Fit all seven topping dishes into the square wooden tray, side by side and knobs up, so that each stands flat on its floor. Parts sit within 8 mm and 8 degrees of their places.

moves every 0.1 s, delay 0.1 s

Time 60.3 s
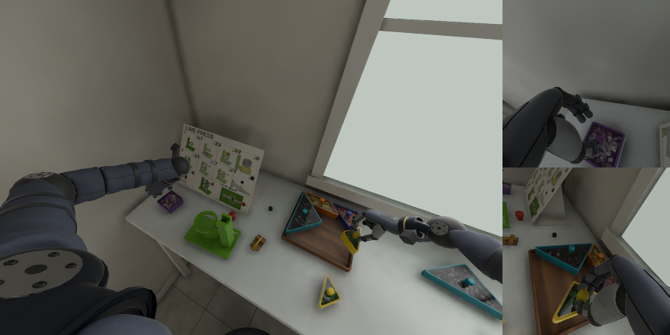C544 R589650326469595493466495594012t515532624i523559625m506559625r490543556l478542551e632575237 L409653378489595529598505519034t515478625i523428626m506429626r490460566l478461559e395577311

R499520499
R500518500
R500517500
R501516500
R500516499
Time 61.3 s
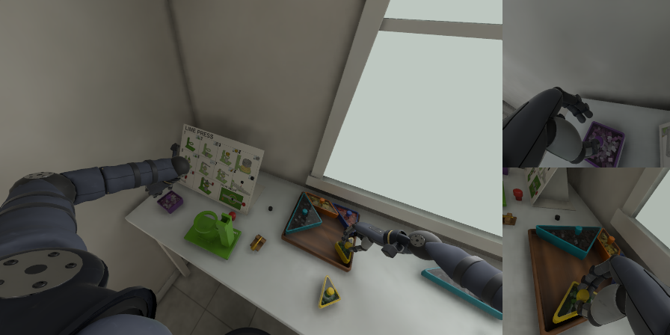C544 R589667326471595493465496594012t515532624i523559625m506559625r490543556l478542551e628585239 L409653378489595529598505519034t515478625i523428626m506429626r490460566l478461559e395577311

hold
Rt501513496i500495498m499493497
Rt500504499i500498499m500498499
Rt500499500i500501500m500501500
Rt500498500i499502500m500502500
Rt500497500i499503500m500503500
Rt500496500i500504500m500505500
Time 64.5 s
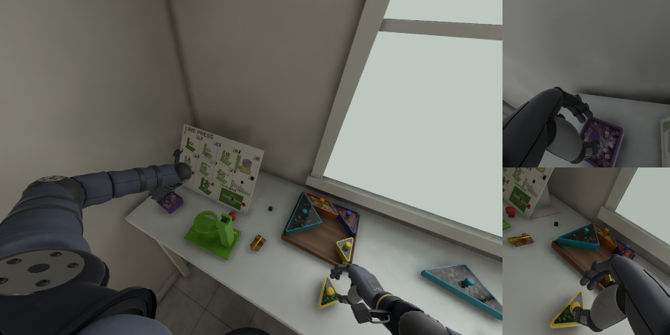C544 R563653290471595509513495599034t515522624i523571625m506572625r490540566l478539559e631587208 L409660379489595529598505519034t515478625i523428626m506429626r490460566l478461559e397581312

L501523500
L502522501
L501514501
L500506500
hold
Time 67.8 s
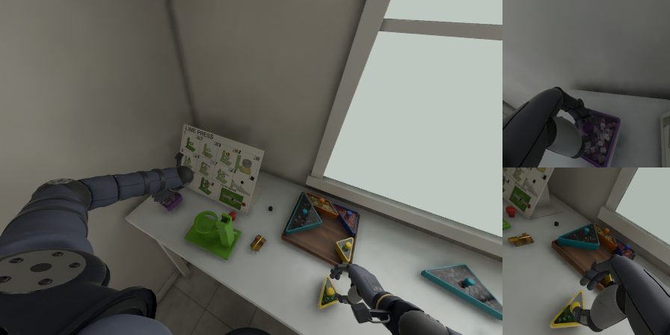C544 R563653290471595508513495599034t515522624i523571625m506572625r490540566l478539559e631587208 L410659379489595529598505519012t516468624i524442626m506441625r490459557l479459552e397581312

L509458498500503500500
L523462495500508500500
L535469493500513500500r500498499l500499499
L543475491500516500500
L546480490500517500500
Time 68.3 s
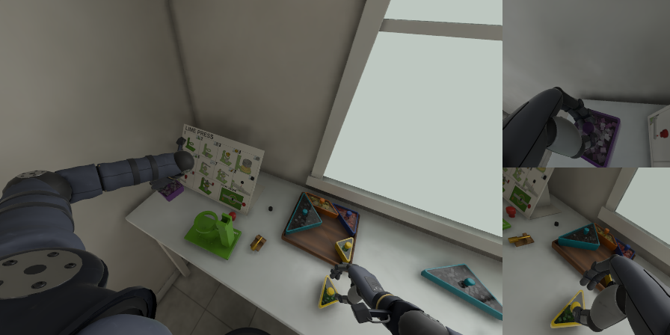C544 R563653290471595509513495599034t515522624i523571625m506572625r490540566l478539559e631587208 L421641377494595531600505505012t516468624i524442626m506441625r490458556l478458551e394575311

L547482490500517500500e507499508
L547482491500517500500e510500510
L547481491500517500500e511502510
L547484490500517500500e514504511
L548489490500518500500e516505512
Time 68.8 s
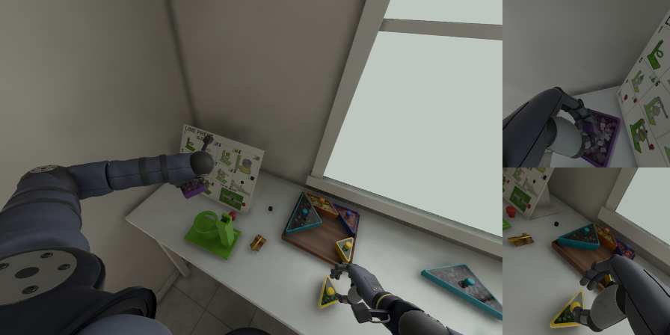C544 R563653290471595509513495599034t515522624i523571625m506572625r490540566l478539559e631587208 L448631371503595531596506472012t516468624i524442626m506441625r490457556l478458551e400576316

L549493490500518500500e519507513
L549497490500518499500e521509512
L548499490500518499500e521509511
L548500490500518500500e523508512
L548501490500518500500e525507512
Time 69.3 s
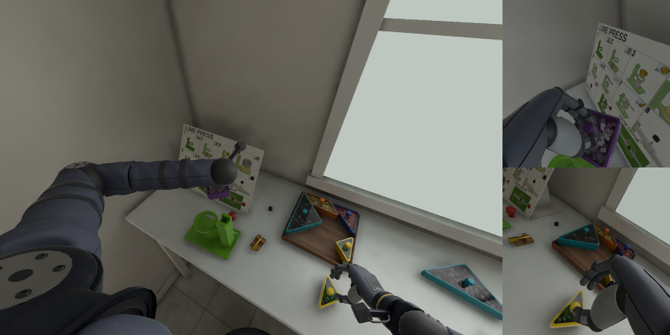C544 R563653290471595509513495599034t515522624i523571625m506572625r490540566l478539559e631587208 L475628366514595528581505441012t516468624i524442626m506441625r490457556l478458551e412581323

L548502490500518500500e526507511
L549504490500518500500e527507510
L549507491500518499500e527508508
L548509490500518499500e527507507
L548509490500518500500e528507506
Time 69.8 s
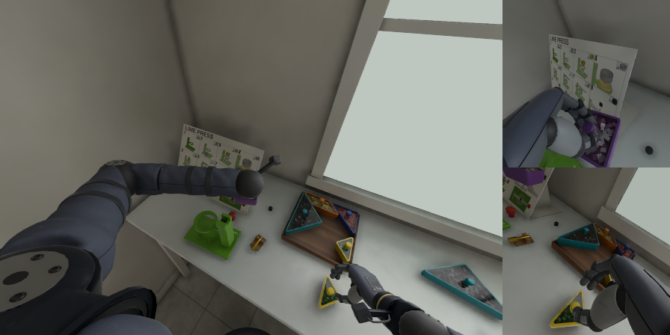C544 R563653290471595509513495599034t515522624i523571625m506572625r490540566l478539559e631587208 L503631361523595522556506417012t516468624i524442626m506441625r490457556l478458551e427585329

L548509490500518500500e529506505
L548510490500518499500e528505504
L549509491500518499500e528505504
L549509491500518499500e530504503
L548509490500518500500e530503501
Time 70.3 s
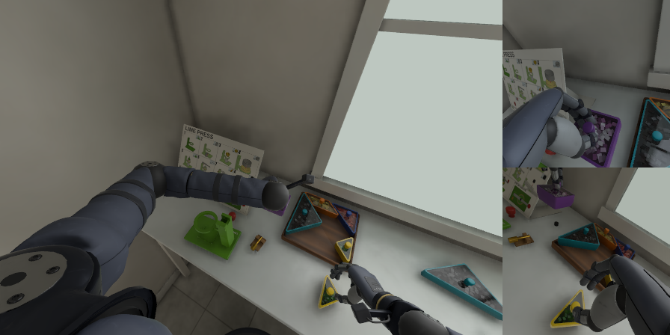C544 R563653290471595508513495599034t515522624i523571625m506572625r490540566l478539559e631587208 L530637355529595512524505403012t516468624i524442626m506441625r490457556l478458551e444588331

L548509490500518500500t501481494e530502500
L548509491500518499500e530502499
L548509491500517499500e531502498
L549509491500517499500e532501497
L549509491500518499500e533500496
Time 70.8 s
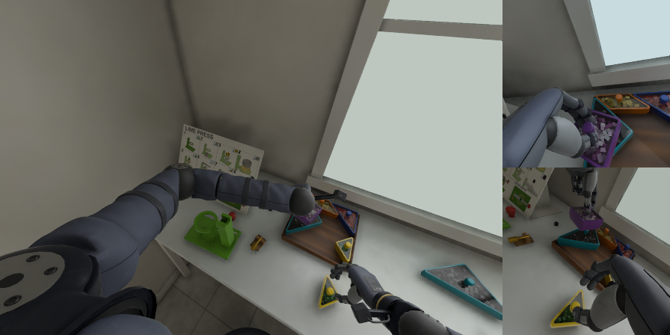C544 R563653290471595509513495599034t515522624i523571625m506572625r490540566l478539559e631587208 L558643349531595502490505401012t515468624i524442626m506441625r490457556l478458551e462589331

L548509491500518500500e533499494
L546509491500517500500e534498492
L541507492500515499500e531498492
L533505494500512499500e525498492
L521503496500508499500
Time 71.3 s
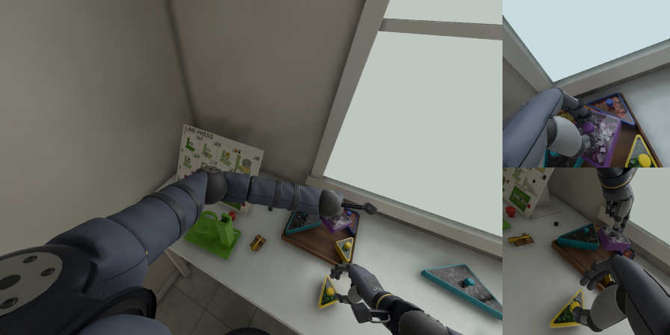C544 R563653290471595509513495599034t515522624i523571625m506572625r490540566l478539559e631587208 L583648344530595492459505409012t515468624i524442626m506441625r490457556l478458551e479588327

L508501499
L500500500
L499499500
hold
L500504500500500501500
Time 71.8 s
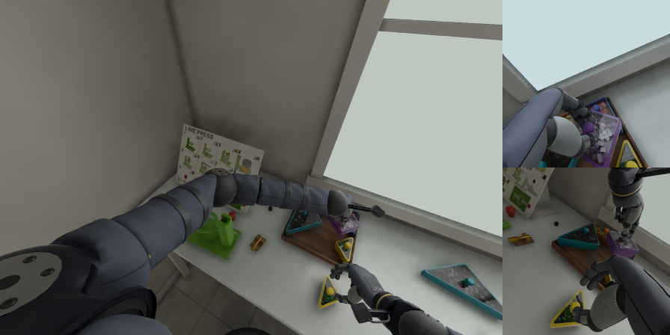C544 R563653290471595509513495599034t515522624i523571625m506572625r490540566l478539559e631587208 L587648344530595491455506411012t515468624i524442626m506441625r490457556l478458551e481588326

L501514500500502502500
L501521500500502502500
L501520500
L500517500
L499516500500500500500
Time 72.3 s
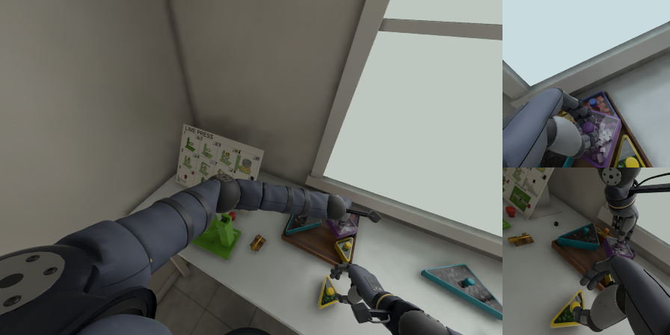C544 R563653290471595509513495599034t515522624i523571625m506572625r490540566l478539559e631587208 L587657344528596490453504412012t515468624i524442626m506441625r490457556l478458551e484592322

L500516500
L500515500e505504495
L500513500e504504496
L499511500e502507495
L499507499e501507495
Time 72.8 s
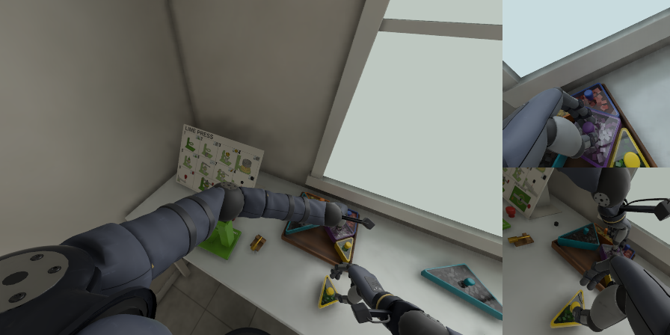C544 R563653290471595509513495599034t515522624i523571625m506572625r490540566l478539559e631587208 L587666344527596490453504412012t515468624i524442626m506441625r490457556l478458551e485595319

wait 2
L500500500
hold
Lt500489497i499505498m500505498
Lt500499500i500501500m500501500
Lt500501500i500499500m500499500
Lt500502500i500497500m500497500
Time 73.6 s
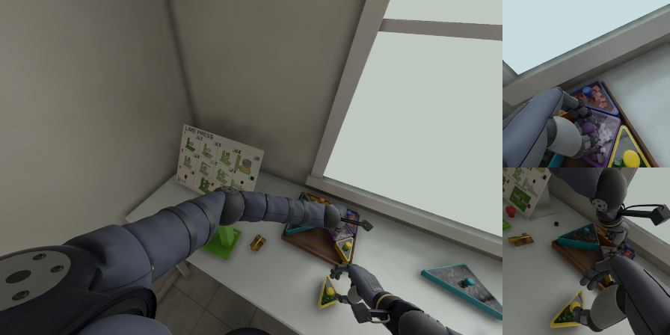C544 R563653290471595509513495599034t515522624i523571625m506572625r490540566l478539559e631587208 L587667344528596490453504412015t515470625i524441626m506439625r490457556l478458551e486596319

Lt500503500i500496500m500496500
Lt500506500i500491500m500493500r500501502l500501501
Lt500508500i500490500m500491500r500502504l500501502
Lt500505500r500501503l501502505
Lr500501506l501501503
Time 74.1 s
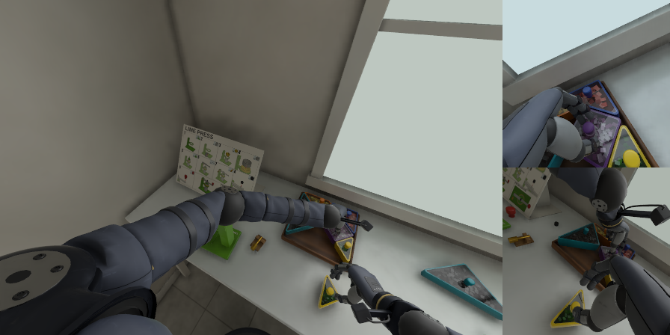C544 R563653290471595509513495599034t515522624i523571625m506572625r490540566l478539559e631587208 L587667344528596490453504412033t515478625i524430626m506430625r490459559l478459553e486596318

Ll501502504
Lr500501505l501502503
Lr500500502
R500503500 L499495500r500500502l500500502
R500509500 L498484500
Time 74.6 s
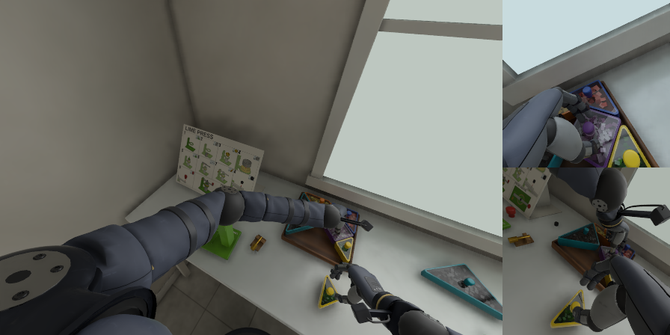C544 R563654290471595509513495599034t515522624i523571625m506572625r490540566l478539559e631587208 L587666344528596490453504412034t515478625i524429626m506429625r490460565l479462558e485596319

R500513501500500499500 L492475502500497500500
R499514501 L480472505500493500500
R499512500 L467473507500490500500l500500501e468493518
R499506500 L457476510499486500500e462494517
L452479511499484499500e460496513
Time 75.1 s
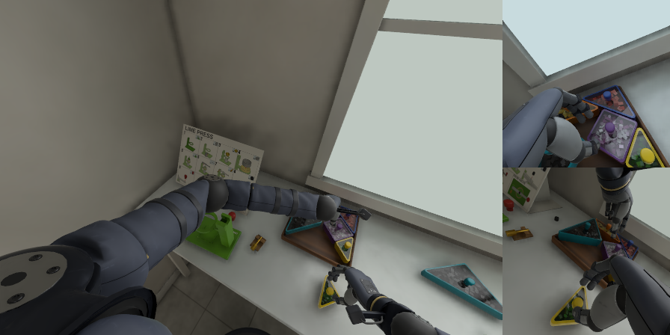C544 R563660290472596509513495599034t515522624i523571625m506572625r490540566l478539559e629590208 L574652347529595494467504406034t515478625i524429626m506429625r490460566l478461560e471592327

L450481510500484499500e460497510
L450482510500484500500e462496508
L450482511500484500500e463495506
L450481511500484500500e464494504
L450481511500483500500e466493502
